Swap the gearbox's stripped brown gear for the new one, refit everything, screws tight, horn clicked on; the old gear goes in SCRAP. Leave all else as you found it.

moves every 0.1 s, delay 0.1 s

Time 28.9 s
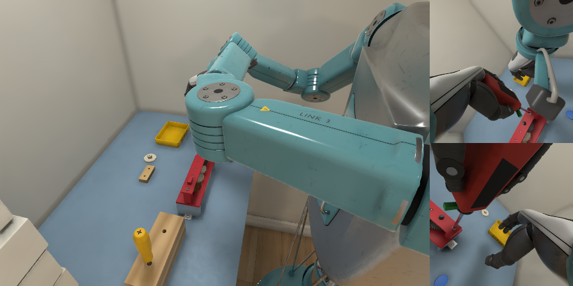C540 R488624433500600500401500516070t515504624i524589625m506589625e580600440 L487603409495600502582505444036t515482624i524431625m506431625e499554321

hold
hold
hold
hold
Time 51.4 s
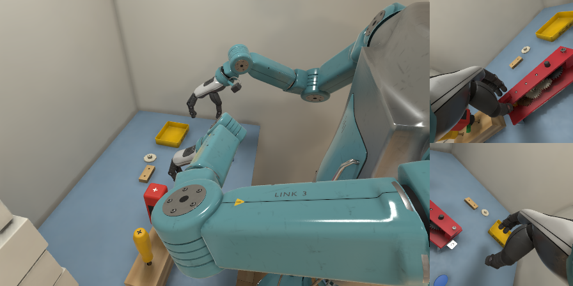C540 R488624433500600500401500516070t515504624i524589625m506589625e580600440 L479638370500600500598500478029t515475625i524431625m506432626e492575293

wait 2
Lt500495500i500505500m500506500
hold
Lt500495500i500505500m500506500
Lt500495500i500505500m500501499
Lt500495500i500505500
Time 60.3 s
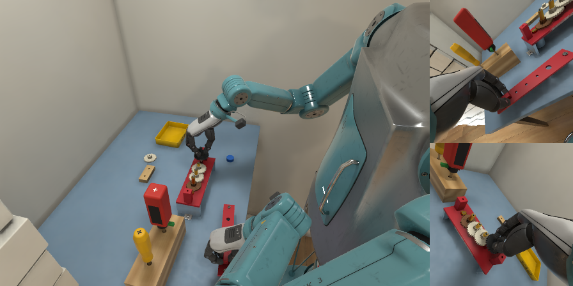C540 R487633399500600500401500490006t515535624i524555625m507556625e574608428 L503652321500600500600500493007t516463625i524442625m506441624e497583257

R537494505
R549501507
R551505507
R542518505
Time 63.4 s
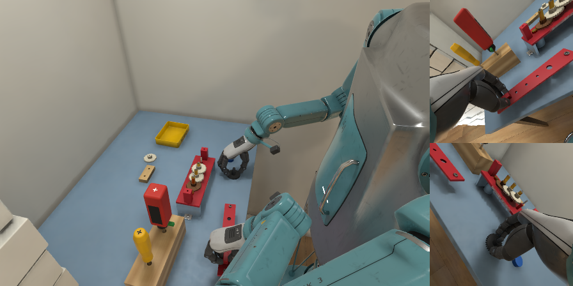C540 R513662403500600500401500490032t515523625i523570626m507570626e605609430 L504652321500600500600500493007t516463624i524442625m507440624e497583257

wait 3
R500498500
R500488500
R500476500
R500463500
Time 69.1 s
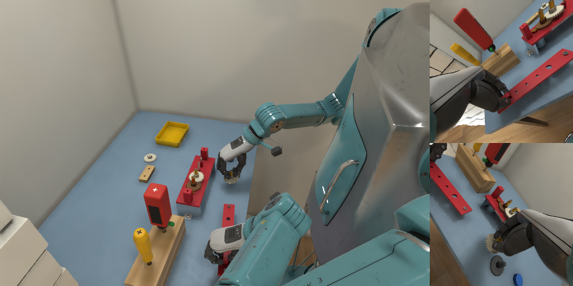C540 R510655389500600500401500489006t516536624i524556625m507556625e599612425 L503652321500600500600500493007t517463624i525441626m506441624e497583257

R500518500 Lt502487495
R500511500
R500505500
hold
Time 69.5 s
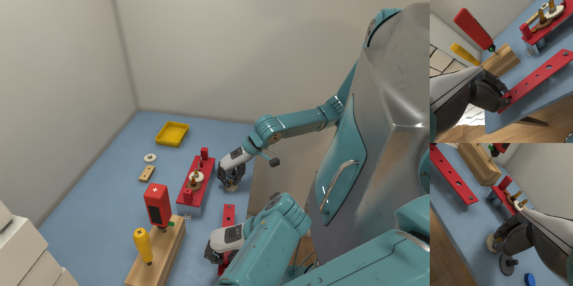C540 R510662389500600500401500489006t516536624i524556625m507556625e599613423 L504652321500600500600500493007t516463624i525442626m506441624e497583257

hold
Rt500509497i499496499m499495498
Rt500503499i500499499m500498499
Rt500499500i500501500m500501500
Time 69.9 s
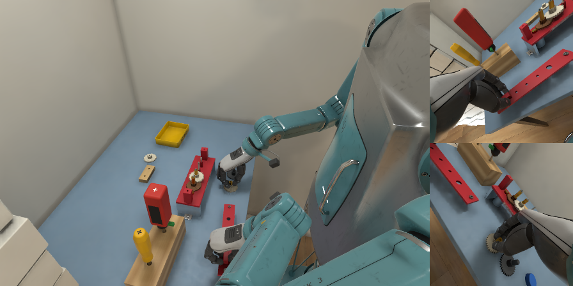C540 R510662389500600500401500489006t516536624i524556625m506556625e599613423 L504652321500600500600500493007t516463624i525442626m506441624e497583257

Rt500499500
Rt500499500i500502500m500502500
Rt500498500i500502500m500502500
Rt500494500i500506500m500508500
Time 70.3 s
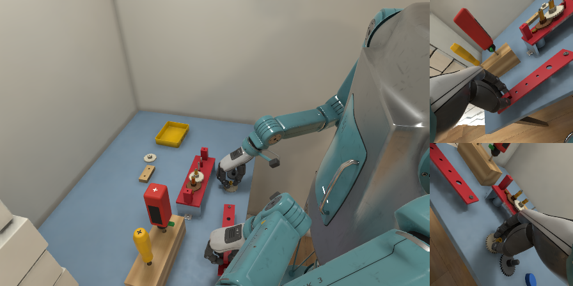C540 R510662389500600500401500489010t516533624i524558625m507559626e599613423 L504652321500600500600500493007t516463624i525442626m506441624e497583257

Rt500489500i500511500m500512500
Rt499492500
Rm500505500
hold
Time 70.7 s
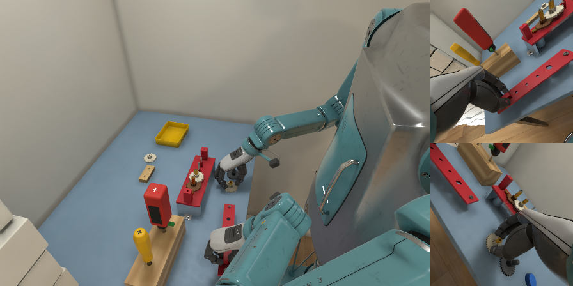C540 R510662389500600500401500489030t515524624i524569625m507570626e599613423 L504652321500600500600500493007t516463624i525442626m506441624e497583257

hold
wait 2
Lt501487496
hold
R500498500
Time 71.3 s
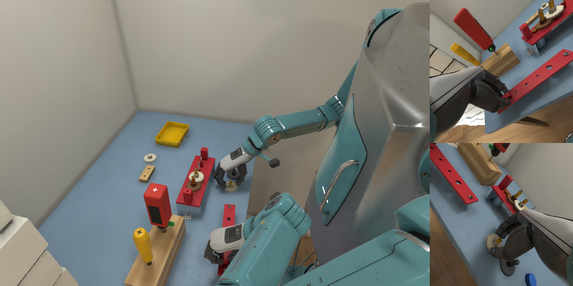C540 R510662389500600500401500489032t515523624i524570625m507570626e599613423 L504652321500600500600500493007t516464624i525442625m506441624e497583257

R500488500
R500476500
R500463500
R499454501
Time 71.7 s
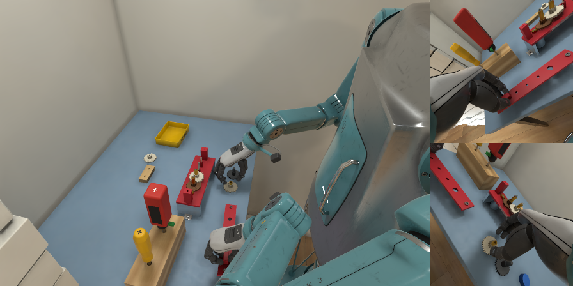C540 R510652389500600500401500489032t515523624i524570625m507571626e598612425 L504652321500600500600500493007t516464624i525442625m506441624e497583257

R497450500
R492452499
R476466496
R460483494
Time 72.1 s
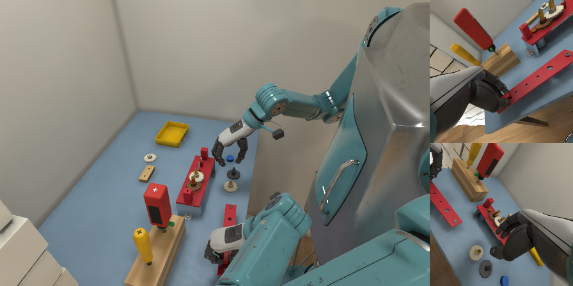C540 R505633388500600500401500489032t515523624i524570625m507571626e587612426 L504652321500600500600500493007t516464624i525442625m506441624e497583257

R451494492
R451499492
R461505494
R472511496
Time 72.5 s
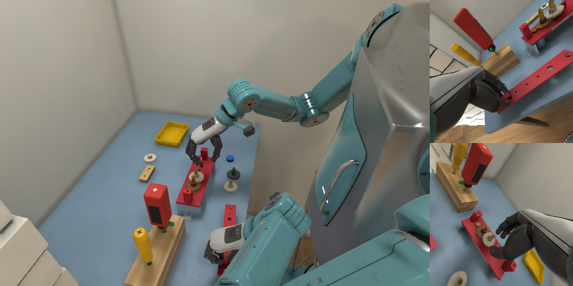C540 R486633385501600500401501489032t515523624i524570625m507571626e569611420 L503652321500600500600500493007t516464624i525442625m506441624e497583257

R485519498
R495525499
R500526500
R501522500
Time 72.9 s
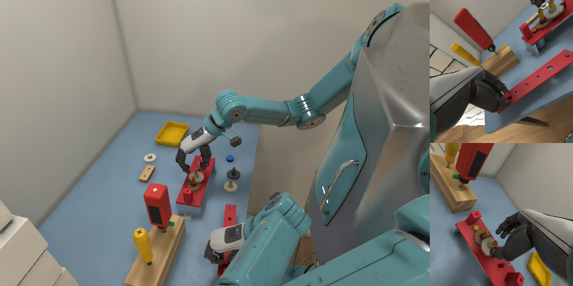C540 R482642384500600500401500489032t515523624i524570625m507571626e569612417 L504652321500600500600500493007t516464624i525442625m506441624e497583257

R501513500
hold
hold
hold
Rt500506500i499496501m500494500
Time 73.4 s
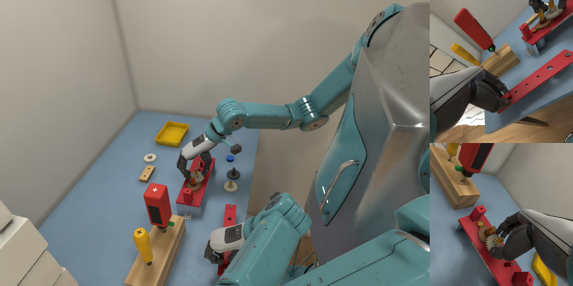C540 R482645384500600500401500489032t515523624i524570625m507571626e571612417 L504652321500600500600500493007t516464624i525442625m506441624e497583257

hold
Rt500505500i500495500m500494500
Rt500504500i500493500m500494500
Rt500504500i500493500m500494500
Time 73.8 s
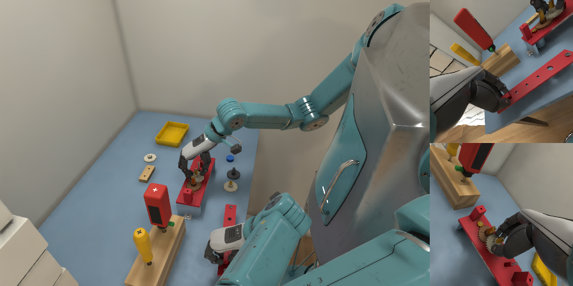C540 R482645384500600500401500489019t515530624i524564626m507563626e571612417 L504652321500600500600500493007t516464624i525442625m506441624e497583257

Rt500504500i500494500m500494500 Li497510496m500504498
Rt500504500i500495499m500495499
Rt500504500
Rt500501499
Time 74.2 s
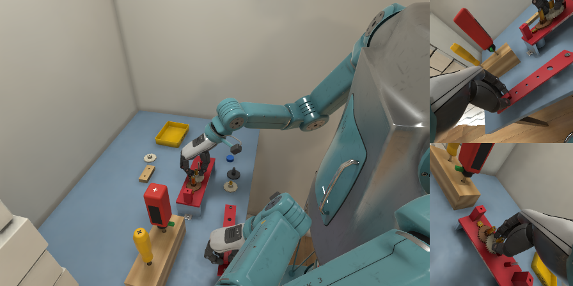C540 R482645384500600500401500489009t515533625i524557625m507557626e571612417 L504652321500600500600500493007t515464624i524442625m506441624e497583257

Rt500506498i499497499m499497499
Rt501510496i499495498m499495497
Rt501513496i499494498m499494497
Rm500494497
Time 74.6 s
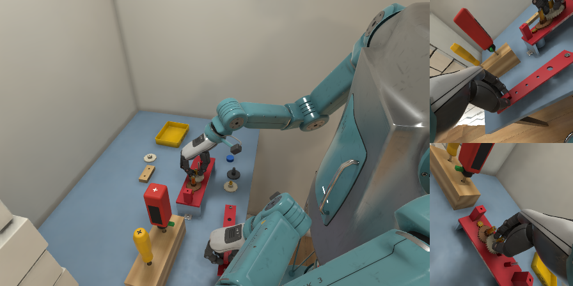C540 R482645384500600500401500489006t516535624i524556625m506556625e571612417 L504652321500600500600500493007t515464624i524442625m506441624e497583257

Rt500511497
Rt500510497
hold
hold
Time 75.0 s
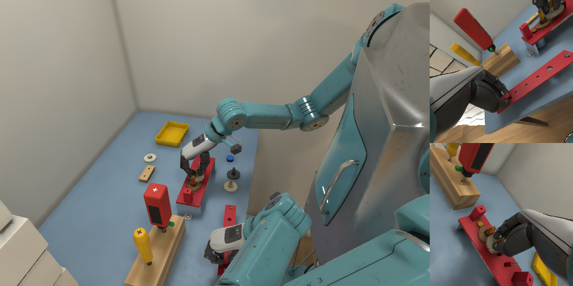C540 R482645384500600500401500489006t516536624i524555625m506556625e571612417 L504652321500600500600500493007t515464624i524442625m506441624e497583257

hold
R500496500
R500488500
R499482500
R500480501
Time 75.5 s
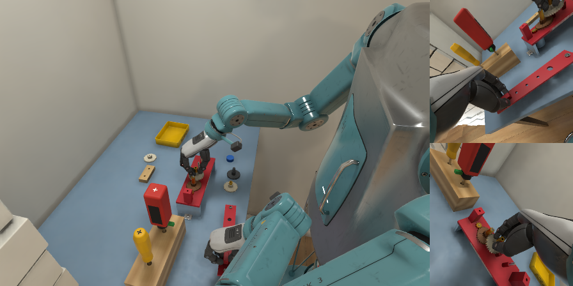C540 R482641384500600500401500489006t516535624i524555625m506556625e569612417 L504652321500600500600500493007t515464624i524442625m506441624e497583257

R500478500
R501477499
R511481495
R526490489
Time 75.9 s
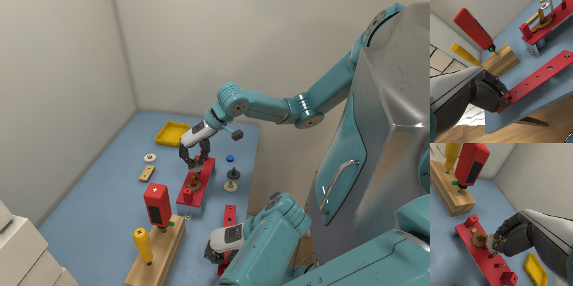C540 R484632383500600500401500489006t516535624i524555625m506556625e568611418 L503652321500600500600500493007t515464624i524442625m506441624e497583257

R540498484e525507502
R547501481
R543512483
R531528487
